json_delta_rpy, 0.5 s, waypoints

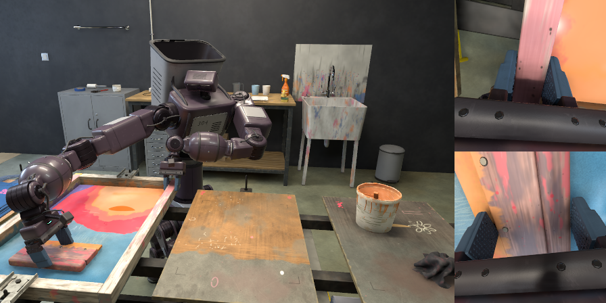R 570 -776 882, 22 22 -95, 70 -72 -1, 89. L 409 -318 883, 29 -29 -91, -71 -71 0, 32. Camera 1451 -891 1434, -73 60 -32, 63 77 1

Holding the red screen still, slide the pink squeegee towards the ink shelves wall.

{"right": {"position": {"x": 10.3, "y": -11.1, "z": 0.0}, "rotation": {"roll": -0.4, "pitch": 0.1, "yaw": 0.0}, "grip": 1.00}, "left": {"position": {"x": 0.3, "y": 0.2, "z": 0.5}, "rotation": {"roll": 0.1, "pitch": 0.1, "yaw": 0.7}, "grip": 0.22}}
